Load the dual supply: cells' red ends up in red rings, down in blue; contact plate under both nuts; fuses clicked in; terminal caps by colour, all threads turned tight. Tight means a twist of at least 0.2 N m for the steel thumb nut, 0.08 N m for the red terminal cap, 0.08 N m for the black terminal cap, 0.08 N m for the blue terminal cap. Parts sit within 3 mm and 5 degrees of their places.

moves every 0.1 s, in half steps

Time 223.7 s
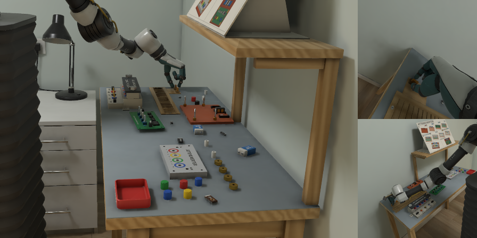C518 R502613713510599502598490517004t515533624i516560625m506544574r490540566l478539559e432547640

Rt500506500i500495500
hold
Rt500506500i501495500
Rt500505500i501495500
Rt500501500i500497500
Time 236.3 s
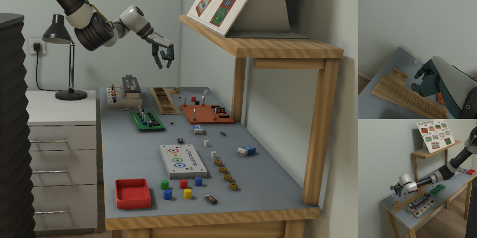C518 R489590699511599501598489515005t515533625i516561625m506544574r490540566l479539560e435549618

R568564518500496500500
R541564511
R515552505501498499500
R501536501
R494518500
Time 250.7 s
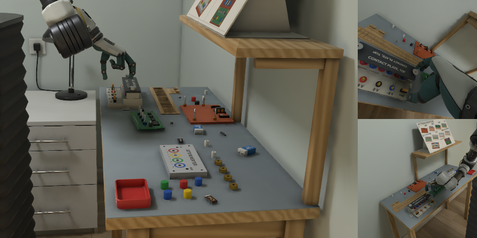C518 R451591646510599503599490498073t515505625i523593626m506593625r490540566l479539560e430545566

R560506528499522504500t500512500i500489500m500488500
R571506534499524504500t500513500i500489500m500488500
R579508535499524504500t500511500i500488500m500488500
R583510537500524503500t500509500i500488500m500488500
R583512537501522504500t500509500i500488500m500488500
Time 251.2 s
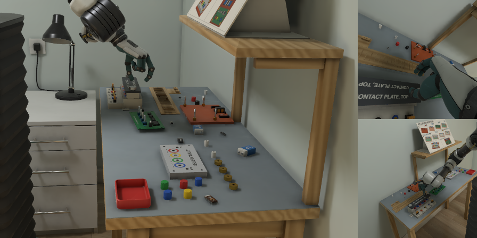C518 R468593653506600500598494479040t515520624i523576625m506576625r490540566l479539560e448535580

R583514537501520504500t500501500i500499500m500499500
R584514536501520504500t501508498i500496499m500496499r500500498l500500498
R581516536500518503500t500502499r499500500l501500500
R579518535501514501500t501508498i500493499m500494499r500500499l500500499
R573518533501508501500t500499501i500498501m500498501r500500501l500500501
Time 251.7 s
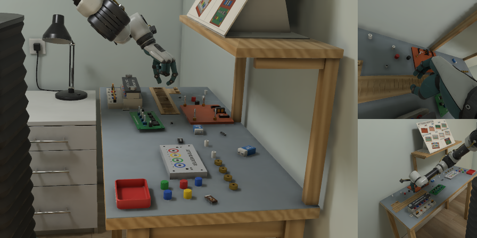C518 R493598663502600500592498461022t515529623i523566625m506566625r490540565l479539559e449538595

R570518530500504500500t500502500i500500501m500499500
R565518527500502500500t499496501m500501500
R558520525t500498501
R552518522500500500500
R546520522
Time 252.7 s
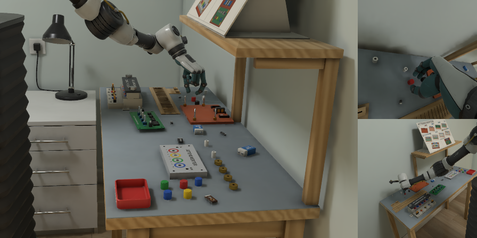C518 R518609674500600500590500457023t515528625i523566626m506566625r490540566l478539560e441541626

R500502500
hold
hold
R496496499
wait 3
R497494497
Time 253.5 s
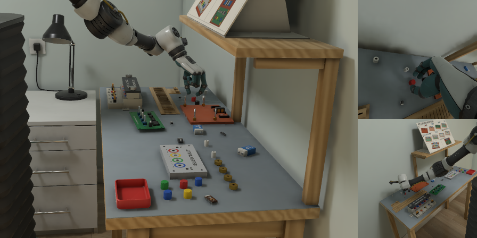C518 R519610674500600500591500458023t515528625i523566626m506566625r490540566l478539560e440541627

R497492494
hold
R496494496
hold
hold
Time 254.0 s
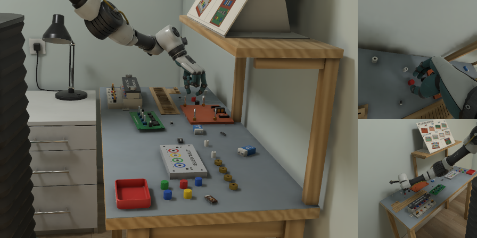C518 R518609674500600500591500458023t515528625i523566626m506566625r490540566l478539560e441541626

R497510497
R497522497
R496526499
R497514500500500500500
R496506499
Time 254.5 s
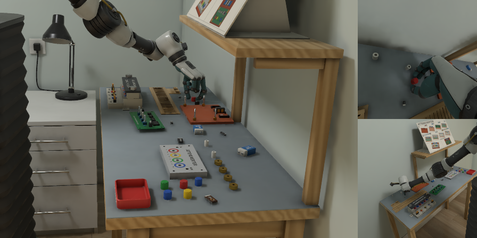C518 R518614674500600500591500457023t515528625i523566626m506566625r490540566l478539560e439541630

hold
hold
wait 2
Rt500506500i500495500m500496501
hold
Rt500506500i500494500m500495500
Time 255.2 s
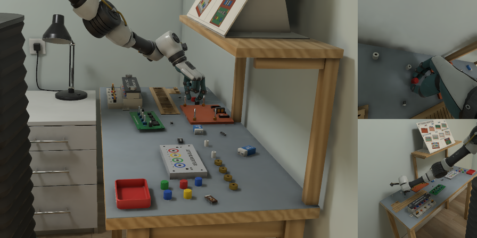C518 R518615674500600500591500457016t515532625i523562626m506563626r490540566l478539560e438541631

Rt500506500i500494500m500494500
Rt500506500i500494500m500494500
Rt500502499i500498499m500499499
Rt500507497i499497498m500498498l500500499
Rt501512496i499496498m500497498r500500497l501500497
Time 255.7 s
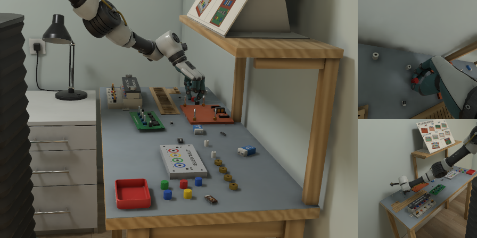C518 R519615673500600500591500457011t515533625i524559626m506560626r490540566l478539560e438541631

Rt502514495i499494498m499495497
R496488499t502512496r500500497l501501497
R497480497500498500500m500494497r500500497l501501497
R499472499500486500500m500494498r500500497
R497470500500470500500t502509498m500495499r500500497l500500498
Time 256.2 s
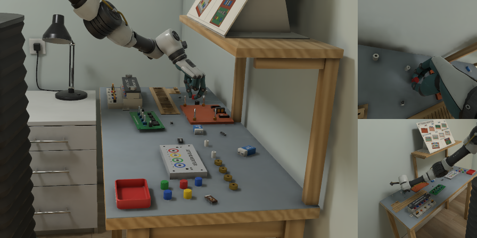C518 R519612674500600500592500461008t515536624i524559625m506560625r490540561l479540555e440541626

R491468503500446500500r500500497l500500498
R487468507501424501500t502510497m500495498l500500498
R480468511501410501500t502511496r500501498l500501498
R473470515501402501500
R467472515501398501500r499501499
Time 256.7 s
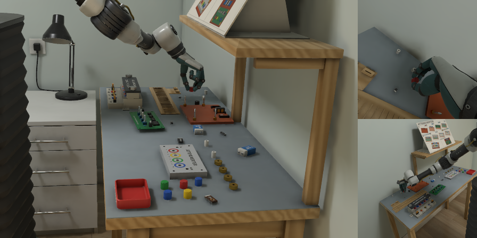C518 R515605676500600499596500527008t515536624i524559625m506559625r491541558l479541552e451536601

R466474516501400501500
R464476515501408501500r499501499l500501499
R466478513501418501500
R472480511501430501500
R473482509501440501500i498494498r500502499
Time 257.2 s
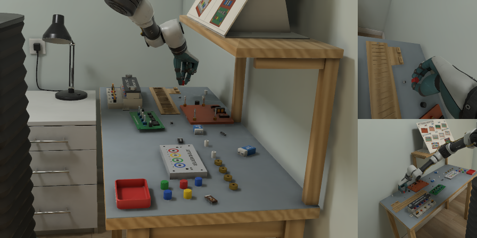C518 R507601679499600499549501587008t515536624i524559625m506559625r490542556l478542551e462518593

R473484507501446501500
R473484504501448501500
R472484505500450500500
R466484505500448500500
R463486505501444501500
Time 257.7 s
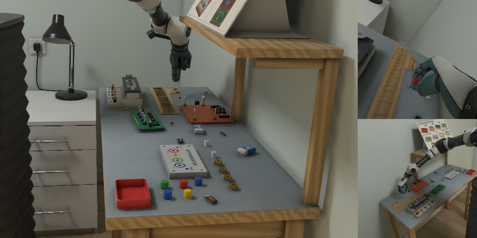C518 R500598681499600499504501600008t515536624i523559625m506559625r490543556l478542551e465509597

R455484505501434501500
R441482504501422501500
R431480503501414501500
R422480503501412501500
R412484498500418500500
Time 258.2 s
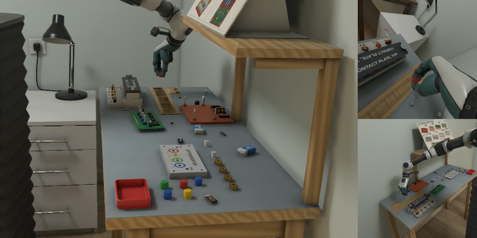C518 R485594682499600500440499580008t515536624i523559625m506559625r490543556l478542551e463514602

R404486495500426500500
R393488489500444500500
R382492484499474499500
R372506476499494499500
R375522474500500500500
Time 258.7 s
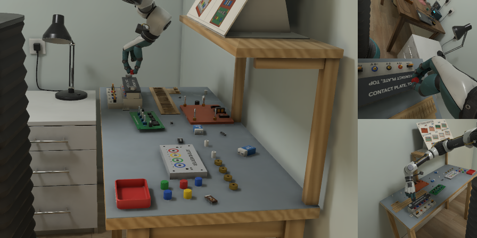C518 R457593679500600500414500550008t515536624i523559625m506559625r490543556l478542551e465511599

R400534477
R439540486
R473536495
R492524500
R497510500
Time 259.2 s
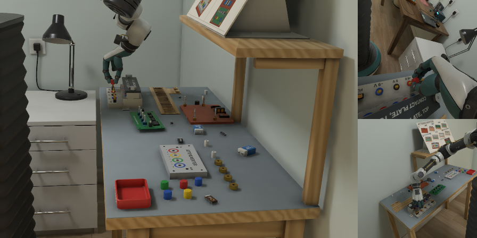C518 R443602676499600500414500550008t515536624i523559625m506559625r490543556l478542551e460521594

hold
R497498500
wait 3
R499498501
R500498503
hold
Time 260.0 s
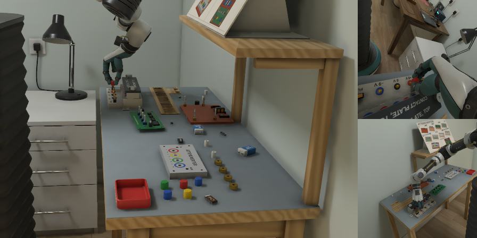C518 R443603676500600500414500550008t515536624i523559625m506559625r490543556l478542551e460522594

R499498501
hold
hold
R496502501
R496510501
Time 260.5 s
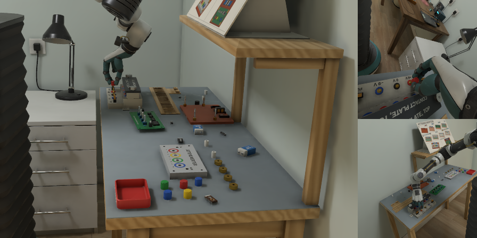C518 R443603676500600500414500550008t515536624i523559625m506559625r490543556l478542551e459523594

R497514500
R499514501
R499512501
R497512500t503510497m500494497
R497508500
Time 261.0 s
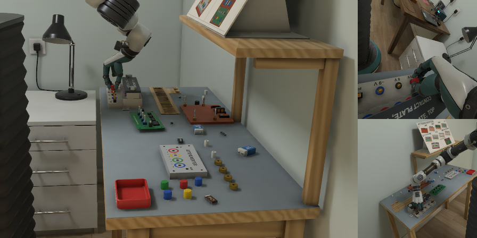C518 R443607676499600500414499550008t515536624i523559625m506559625r490543556l478542551e456529594

hold
R497498500
Rt502512497m500496499
R497498500500504497500
R497498500502524493500
R497498500503546489500
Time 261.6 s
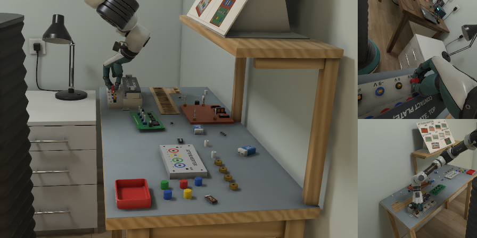C518 R443608676502600500417501556008t515535625i523558625m507559625r490543556l478542551e456528592

R494496500504556487500
R493496501506558486500
R493496501509556486500
R493496501510554487500
R493496501512554489500
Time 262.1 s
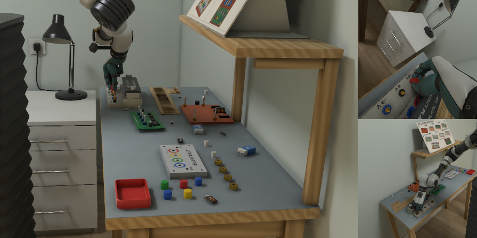C518 R443608676513599502454504589008t515535625i523558625m507559625r490543556l478542551e452530580

R494496503513564490500
R496496501514576495500
R497496503517586498500
R497496503517592500500t503511496i499494498m499494497
R497496503516584502500
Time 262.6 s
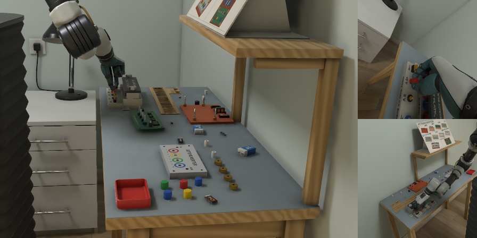C518 R442608676518598503522493597008t515536625i523558625m506560626r490543556l478542551e429549572

R499496504510548499500
hold
hold
R499496501499498499500t503510498i499495499m500496498
R499496501497488500500t501504499i500498499m500498499
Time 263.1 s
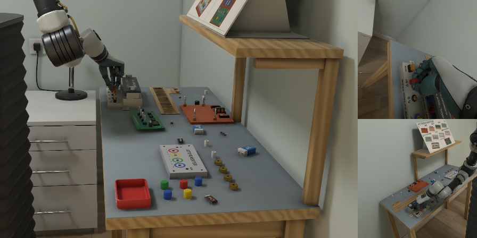C518 R442608676519598503541489590008t515535624i524558625m506559625r490543556l478542551e421554573

R500496503490452498500t500499500i500501500m500501500
R500496503483416497500t500497500i500503500m500503500
R499496501483404497500t500496500i500504500m500505500
R499498501483410497500m500504500
R497498503483416497500i500502500m500502500r500499501l500499501
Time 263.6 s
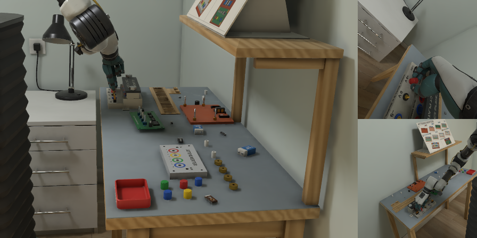C518 R443608676519598504479501598017t515531625i524562625m506563625r490543556l478542551e443539574

R497498503483420500500r500499502
R497498500483424500500i500501500r500498506l501498505
R499500499484424498500
R499500501483420497500
R499496501483418497500r500500502l500500502
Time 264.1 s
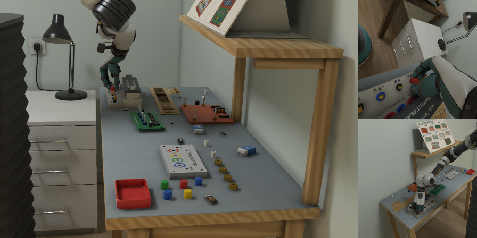C518 R443608676520598503421514560018t515530625i524564625m506564625r490541562l479540556e454530587

R496496501483414500500r500500502l500500502
R496496501480408500500r500500502l500499502
R496498501479400498500r500500502l500500502
R496498501479396495500r500500502
R496498501480402497500l501500502
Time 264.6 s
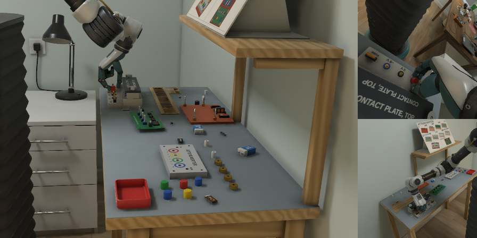C518 R443608676519598504404519479019t515530625i524564625m506564625r490541565l478539558e441546607

R494496500484436498500r500499501
R496496499492474497500r500499501
hold
hold
R499498499500502500500
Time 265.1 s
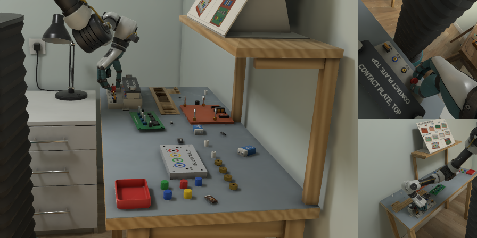C518 R442607677519598503415518450019t515530625i524564625m506564625r490540566l479539560e434551615

hold
R492498491
R482502476
R479502467
R481500471t501505499
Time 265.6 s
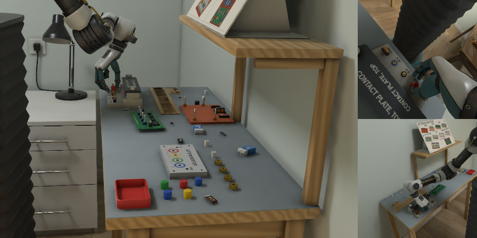C518 R440608673519598503415518451027t514522626i524564625m506564625r490540566l479539560e435551610

R482500481t501510498
R479498493t500512497
R482498504t498511497
R484498512
R490498518t498502500
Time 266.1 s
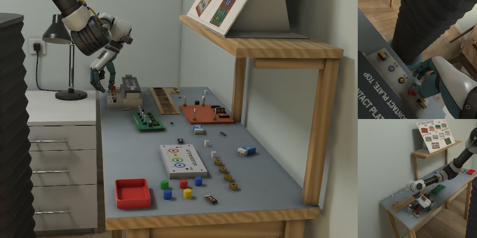C518 R437608672519598503415518451014t515534623i524564625m506564625r490540566l479539560e433552609

R497498523t499499501
R501498521t499496501
R505498520t499493502
R511498514t499490502
R514498506t499489503
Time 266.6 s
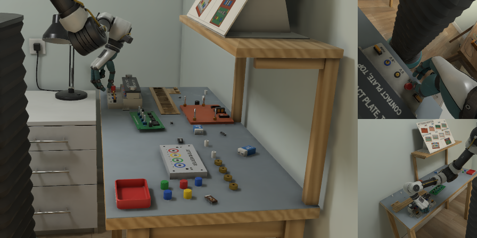C518 R437608677518598503415517451011t514537622i524564625m506564625r490540566l479539560e430553614

R516498496t501488503
R514498486t502489502
R510498479t504491502
R505498473t506495501
R498496472t508501500
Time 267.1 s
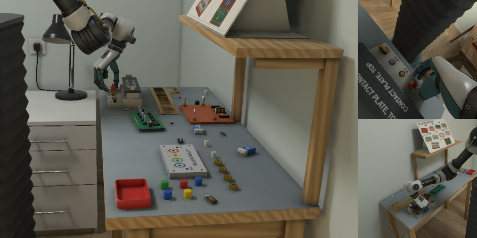C518 R440608674519598503415518451029t510520626i524564625m506564625r490540566l479539560e434551611

R492496474t508506500
R486496483t507511499
R483498491t503512499
R483498502t500510498
R487498512t498507499
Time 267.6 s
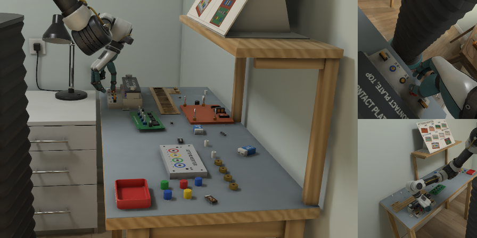C518 R437608671519598503415518451019t519530625i524564625m506564625r490540566l479539560e434551608

R491498520t496501499
R495498521
R501498521t494495501
R507498521t494492502
R512498516t494490502
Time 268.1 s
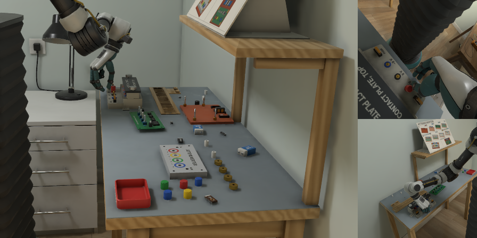C518 R436608675518598503415517451011t515538622i524564625m506564625r490540566l479539560e431553613

R515498507t496488502
R517498498t499488502
R513498488t502491502
R509498480
R502496476t505499501
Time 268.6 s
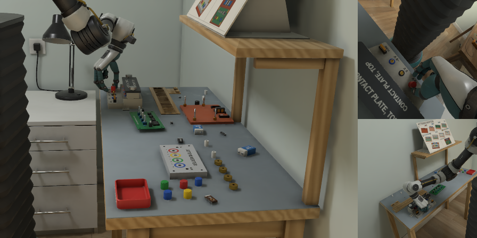C518 R439609676519598503415518451025t510523625i524564625m506564625r490540566l479539560e433552612

R496496476t506503500
R491498476t508507500
R486498483t507512499
R483496491t504514498
R482496504t501513498
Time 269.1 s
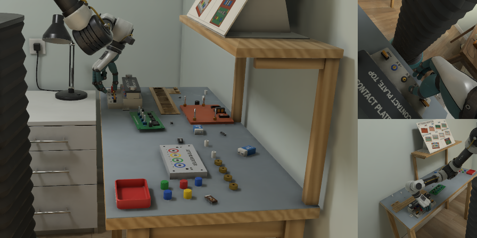C518 R438608671519598503415518451022t519526625i524564625m506564625r490540566l479539560e435551608

R483498511t499509498
R490498518t498505499
R497498523t497499500
R501498521t497495501
R507498519t496491502
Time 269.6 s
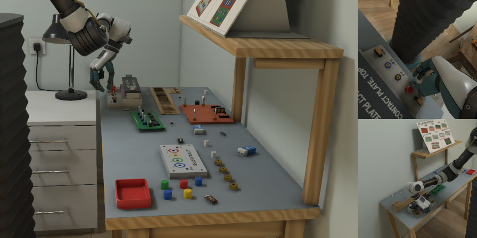C518 R436609675518598503415517451010t518538622i524564625m506564625r490540566l479539560e431553612

R511498514t496489502
R515498507t497487502
R517498498t499486503
R516498488t501488502
R510498485t503492502
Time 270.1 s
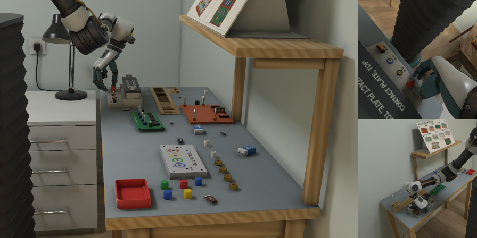C518 R439609676518598503415518451022t510526625i524564625m506564625r490540566l479539560e432552614

R504496487t505496501
Rt506501500
Rt505504500
Rt505506499
R497498494t504508499
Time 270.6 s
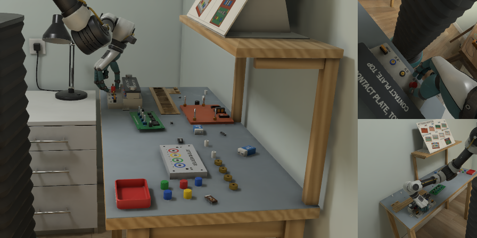C518 R440609675519598503415518451028t514521626i524564625m506564625r490540566l479539560e433551612

R496498484t504510499
R495496477t503511498
R491496476t503514498
R485496484t501515497
R482498493t499512498
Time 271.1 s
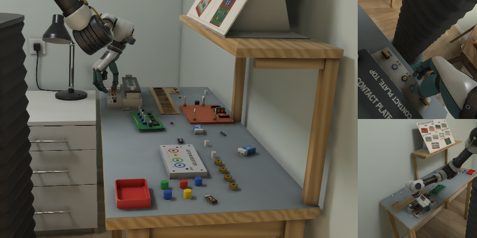C518 R439609671519598503415518451017t519531624i524564625m506564625r490540566l479539560e435551608

R484498504t498505499
R488498511t498497501
R491498517t498494501
R495498521
R500498523t497494501
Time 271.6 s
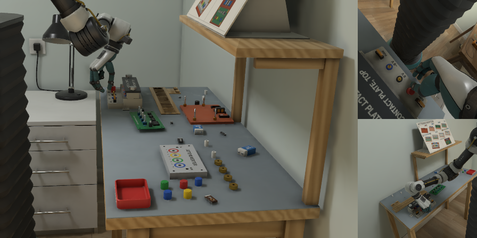C518 R436609673519598503415518451013t518536623i524564625m506564625r490540566l479539560e432553611

R505498523t495491502
R511498517t495489502
R517498509t496487503
R518498499t499487503
R514498489t501491502
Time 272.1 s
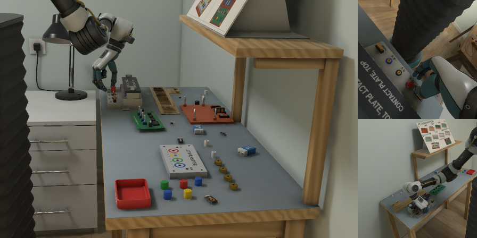C518 R438609677518598503415518451021t511527625i524564625m506564625r490540566l479539560e431552614

R507498479t503495501
R502496476t504499500
R496496476t505503500
R491496479t506507499
R485496484t505511499
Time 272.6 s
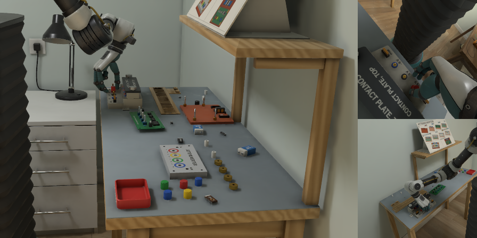C518 R440609672519598503415518451031t513518626i524564625m506564625r490540566l479539560e435551609

R482496493t503513498
R480496502t501513498
R484498512t499510498
R488498520t497506499
R497498523t497502499
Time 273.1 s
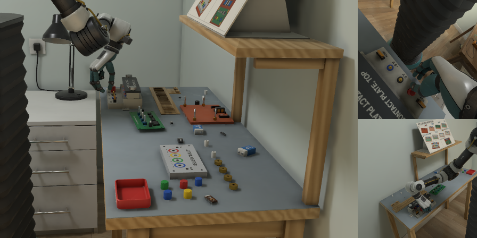C518 R436609673519598503415518451013t518535623i524564625m506564625r490540566l479539560e432552610

R501498521t496498500
R507498519t497495501
R510498513t497492502
R514498506t498490503
R514498497t500488503
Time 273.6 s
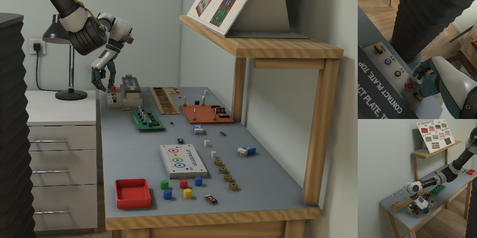C518 R437609677518598503415518451011t512537622i524564625m506564625r490540566l479539560e431553614

R514498489t502488503
R510498479t504490502
R508498473t506492502
R501498472t509498501
R493498473t510504500
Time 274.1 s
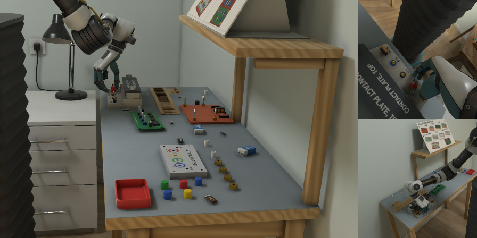C518 R440609674519598503415518451031t511518626i524564625m506564625r490540566l479539560e434551610

R486498480t509509499
R482496490t505512498
R482496501t501510498
R486498511t499508499
R493498518t497504500
